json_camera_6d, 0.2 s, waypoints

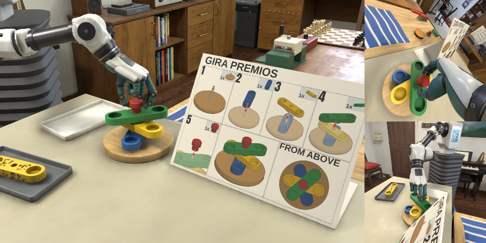R -126 -52 1031, 0 90 44, 99 6 -12, 44, tips 15 17 124, 24 76 125, 6 76 125, -10 41 62, -22 39 56. Base. Camera 544, 0 -90 -44
{"arm": {"position": [-0.126, -0.052, 1.031], "rotation": [0.131, -0.432, 0.892, 0.991, 0.060, -0.116], "gripper": 0.044, "thumb": [0.015, 0.017, 0.124], "index": [0.024, 0.076, 0.125], "middle": [0.006, 0.076, 0.125], "ring": [-0.010, 0.041, 0.062], "little": [-0.022, 0.039, 0.056]}, "base": [0.000, 0.000, 0.000]}

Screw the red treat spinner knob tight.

{"arm": {"position": [-0.126, -0.052, 1.031], "rotation": [-0.235, -0.431, 0.871, 0.972, -0.105, 0.210], "gripper": 0.043, "thumb": [0.015, 0.017, 0.124], "index": [0.024, 0.076, 0.125], "middle": [0.006, 0.076, 0.125], "ring": [-0.010, 0.041, 0.065], "little": [-0.022, 0.039, 0.057]}, "base": [0.000, 0.000, 0.000]}
